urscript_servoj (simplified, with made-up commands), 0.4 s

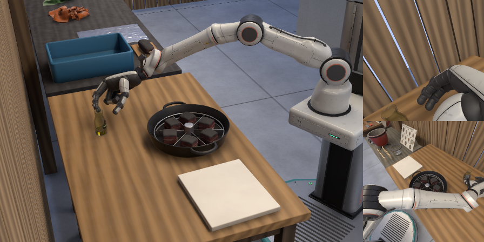R joints 56 62 55 71 39 -43, 719 -618 79, 74 35 -58, 42 -91 0, 61, tips 21 25 176, 34 107 178, 9 107 178, -14 57 93, -31 55 84. Torso joints 495. Camera 1654 835 1042, -58 -63 -52, -72 69 -2
servoj([0.9740, 1.0895, 0.9669, 1.2425, 0.6815, -0.7438])
rq_move(142)
set_thumb([0.021, 0.025, 0.176])
set_index([0.034, 0.107, 0.178])
set_middle([0.009, 0.107, 0.178])
set_ring([-0.014, 0.057, 0.093])
set_little([-0.031, 0.055, 0.084])
set_torso([0.495])

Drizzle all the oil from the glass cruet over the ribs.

servoj([0.9335, 1.1260, 0.9587, 1.3103, 0.6357, -0.7742])
rq_move(120)
set_thumb([0.021, 0.020, 0.176])
set_index([0.034, 0.113, 0.178])
set_middle([0.009, 0.113, 0.178])
set_little([-0.030, 0.055, 0.084])
